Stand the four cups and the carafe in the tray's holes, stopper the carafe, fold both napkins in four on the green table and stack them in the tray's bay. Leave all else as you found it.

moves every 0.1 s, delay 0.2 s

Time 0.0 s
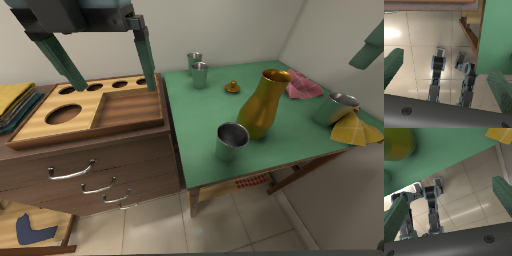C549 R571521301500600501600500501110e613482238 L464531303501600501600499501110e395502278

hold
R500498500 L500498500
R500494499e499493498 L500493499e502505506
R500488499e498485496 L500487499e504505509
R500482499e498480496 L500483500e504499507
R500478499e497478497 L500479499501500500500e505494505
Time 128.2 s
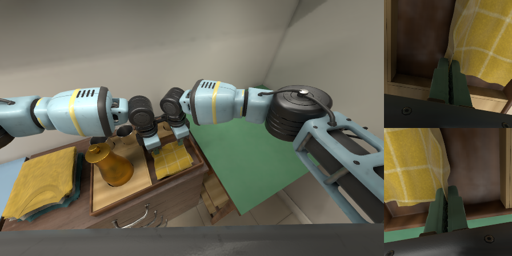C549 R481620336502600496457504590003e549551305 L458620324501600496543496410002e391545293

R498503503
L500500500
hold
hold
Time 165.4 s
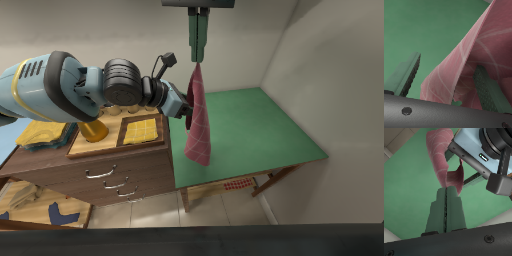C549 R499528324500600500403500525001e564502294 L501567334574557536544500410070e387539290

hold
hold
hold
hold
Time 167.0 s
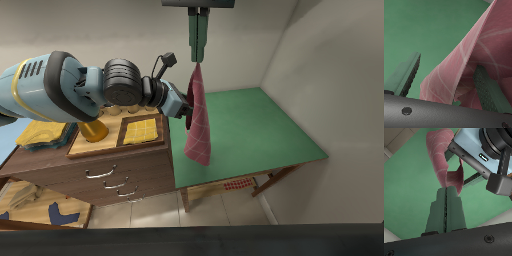C549 R499528324500600500403500525001e564502294 L501567334574557536544500410070e387539290

hold
hold
hold
L497513500500500500496
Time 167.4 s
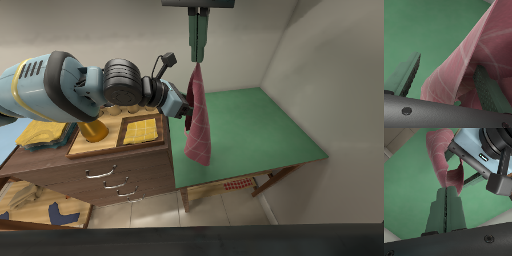C549 R499528324500600500403500525001e564502294 L501567334574557536544500410070e387539290

L494526500500500500492
L493531500
L493530501500500500497e496513497
L493529501
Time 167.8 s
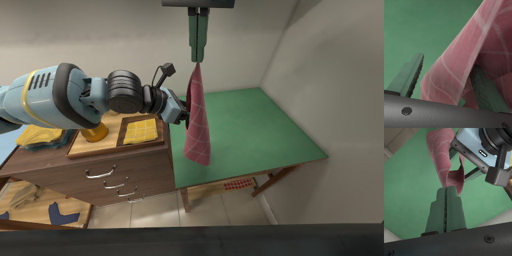C549 R499528324500600500403500525001e564502294 L499576334574557536544500410062e385544289

L493528500500500500496
L494526500
L495522501
L497513501
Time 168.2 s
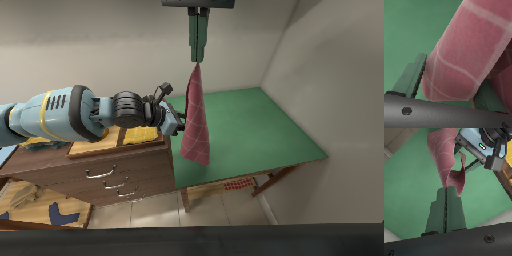C549 R499528324500600500403500525001e564502294 L496588334574557536544500410055e383550288

L499504500
hold
hold
hold
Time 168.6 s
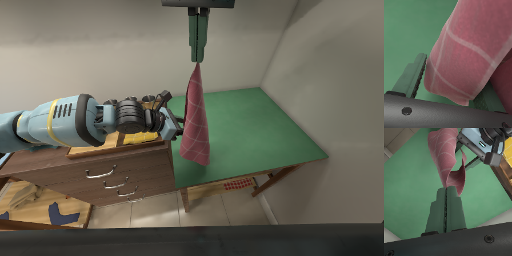C549 R499528324500600500403500525001e564502294 L495591334574557536544500410055e383552287

hold
hold
hold
hold
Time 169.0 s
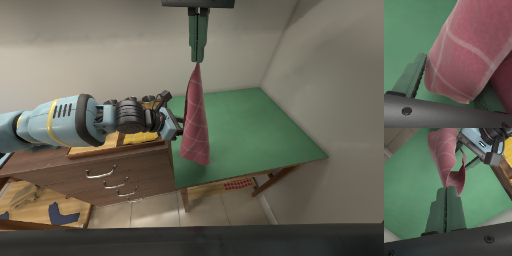C549 R499528324500600500403500525001e564502294 L495591334574557536544500410055e383552287

hold
hold
L497502502500500500490
L494504505500500500490
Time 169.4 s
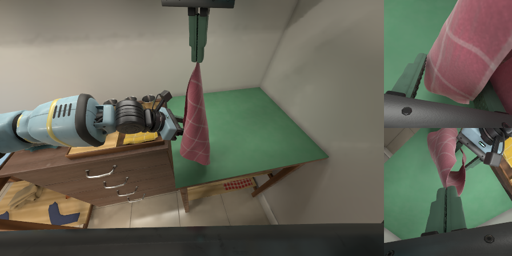C549 R499528324500600500403500525001e564502294 L495591334574557536544500410055e383552287

L493504505500500500490
L493504504500500500471
L492503503
L493503502
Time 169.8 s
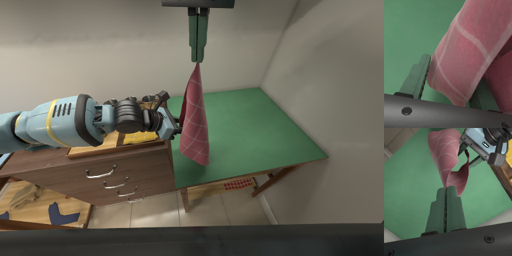C549 R499528324500600500403500525001e564502294 L493593336574557536544500410044e382552286

L496501501
hold
L500500500
L500500500500500500492
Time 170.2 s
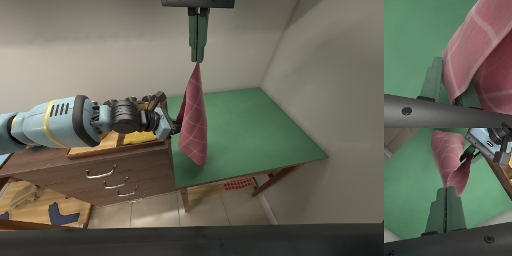C549 R499528324500600500403500525001e564502294 L491594337574557536544500410016e380552285

L500500500500500500484
hold
hold
hold
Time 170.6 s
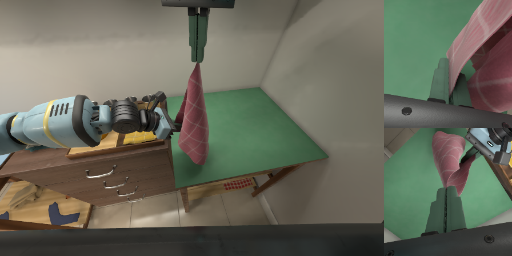C549 R499528324500600500403500525001e564502294 L491594337574557536544500410001e380552285

hold
hold
hold
hold
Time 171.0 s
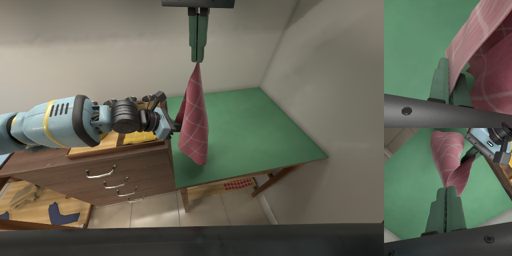C549 R499528324500600500403500525001e564502294 L491594337574557536544500410001e380552285

hold
hold
hold
hold
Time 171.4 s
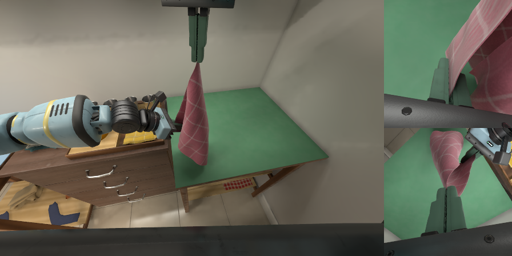C549 R499528324500600500403500525001e564502294 L491594337574557536544500410001e380552285

hold
hold
hold
hold
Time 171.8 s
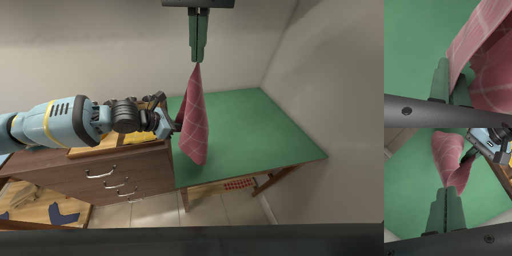C549 R499528324500600500403500525001e564502294 L491594337574557536544500410001e380552285

hold
hold
L500500500500500500512
hold
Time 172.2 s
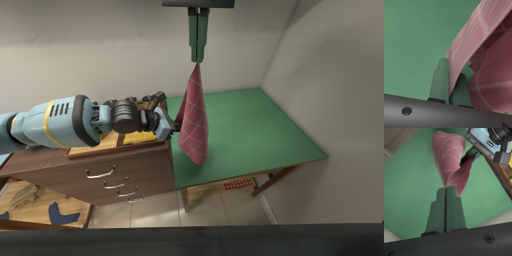C549 R499528324500600500403500525001e564502294 L491594337574557536544500410001e380552285

hold
hold
L498500499
L493499496
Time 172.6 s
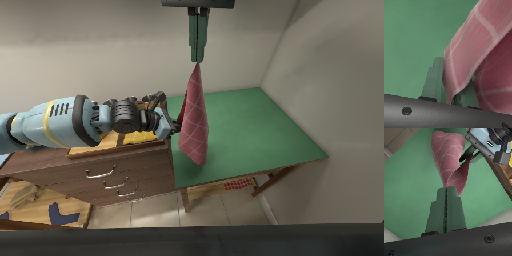C549 R499528324500600500403500525001e564502294 L491594337574557536544500410013e380552285

L487497493
L484496492
L485497492e487493489
L491498496
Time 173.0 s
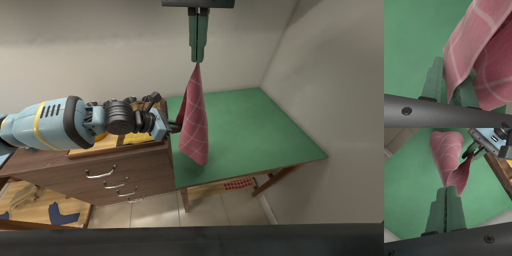C549 R499528324500600500403500525001e564502294 L486592334574557536544500410013e376551282

L497499499
hold
L500501500500500500486
hold
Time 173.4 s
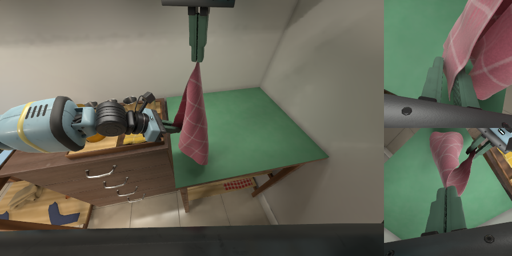C549 R499528324500600500403500525001e564502294 L483592333574557536544500410013e374549280

hold
hold
hold
hold
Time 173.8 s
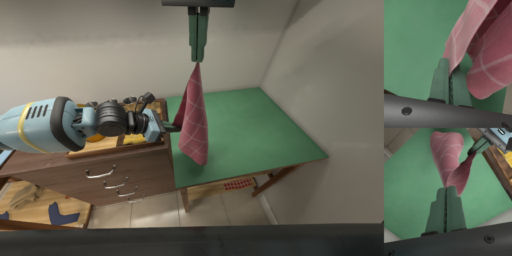C549 R499528324500600500403500525001e564501294 L483592333574557536544500410001e374550280

hold
R511505497500498502500 L496494498497502508500
R523509493499497505500 L491487494495504516500
R535513490499496507500 L490479487493506520500
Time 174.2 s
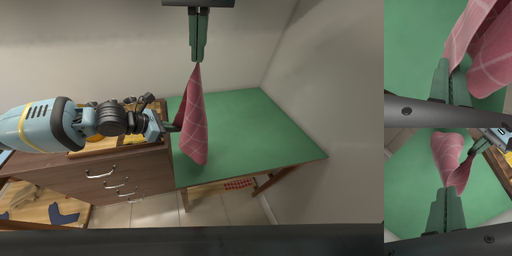C549 R500529324499600500403499524001e567502294 L483591333571561535543500410001e375547280

R541516487499495507500e555517494 L490474480492506521500
R545518485499495506500e557518489 L490469473493506521500
R547519484499496506500e557522485 L492466468493506520500
R547519485499496505500e553524482 L500466466493506519500
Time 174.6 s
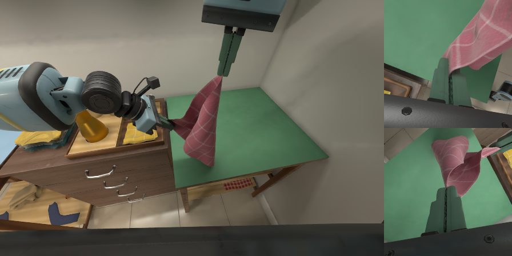C549 R517535318489599499402490517001e589509291 L478580324552583522535503406001e378532282

R546519486499497505500e549524478 L508467466494506518500
R544518486499497505500e545523475 L517468466494505517500
R542517486499496505500e540522473 L525469466494504516500
R541516487499496504500e535521472 L529470467495504515500
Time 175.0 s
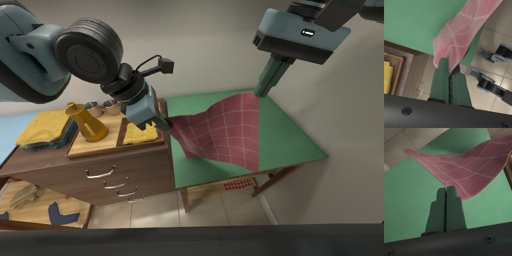C549 R537544312481598498403482512001e612520282 L481566310529595510526502404001e390516286

R539516488499497504500e532520470 L528472469495504514500
R531512490499498503500e525514473 L523477475496504511500
R521508493499498502500 L517484482497503508500
R510505497 L508492491
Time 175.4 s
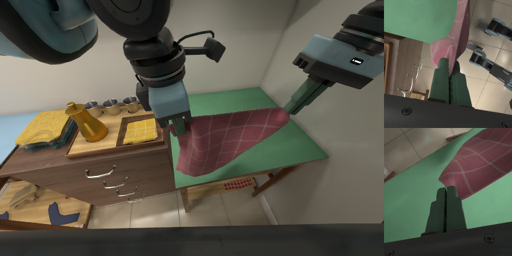C549 R554550307475597496403476508001e625528269 L492553296509600503520501402001e410502289

hold
R500500500
hold
hold
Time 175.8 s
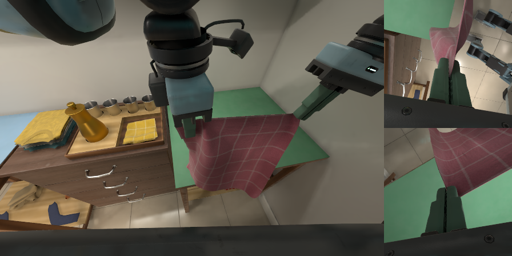C549 R557552306474597495403475507001e628529267 L495551294505600501520500402001e415500289

hold
hold
hold
hold
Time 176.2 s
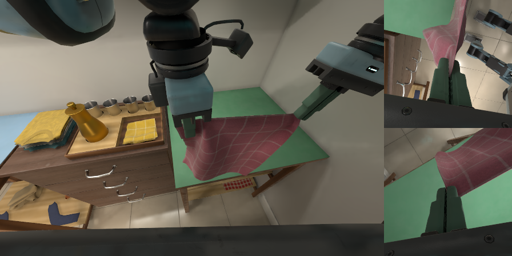C549 R557551306474597495403475507001e628529267 L494551294505600501520500402001e414500289

hold
hold
hold
hold
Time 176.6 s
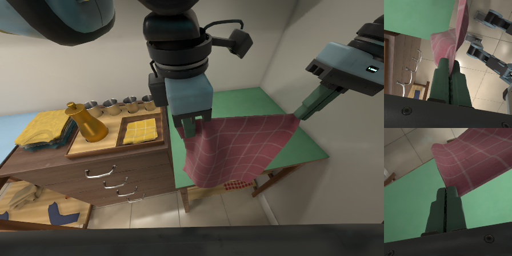C549 R557551306475597495403475507001e628529267 L494551294505600501520500402001e414500289

hold
hold
hold
hold
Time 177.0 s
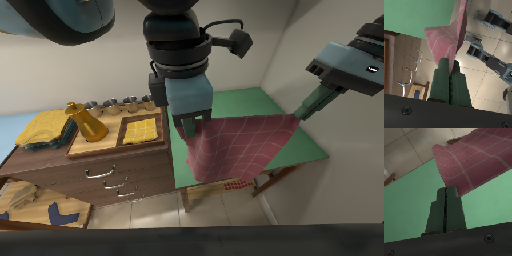C549 R557551306475597495403475507001e628529267 L494551294505600501520500402001e414500289

hold
hold
hold
hold
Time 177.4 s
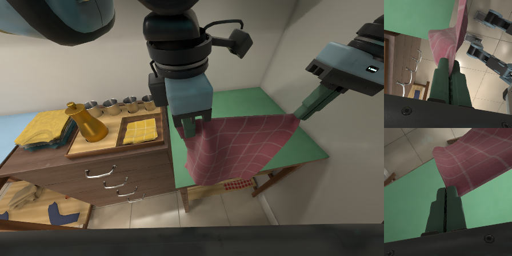C549 R557551306475597495403475507001e628529267 L494551294505600501520500402001e414500289

hold
hold
hold
hold
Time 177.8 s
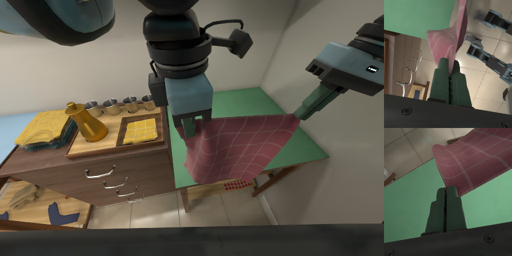C549 R557551306475597495403475507001e628529267 L494551294505600501520500402001e414500289

hold
hold
hold
hold
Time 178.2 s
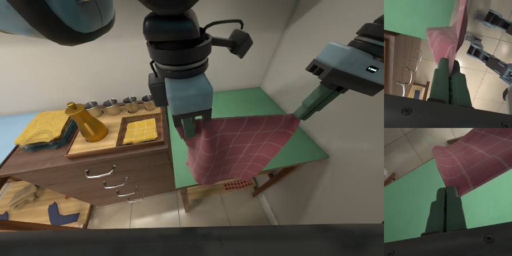C549 R557551306475597495403475507001e628529267 L494551294505600501520500402001e414500289

hold
hold
hold
hold
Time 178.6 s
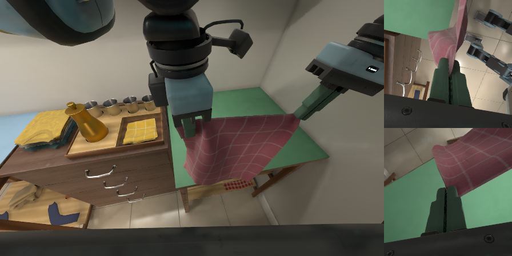C549 R557551306475597495403475507001e628529267 L494551294505600501520500402001e414500289

hold
hold
hold
hold
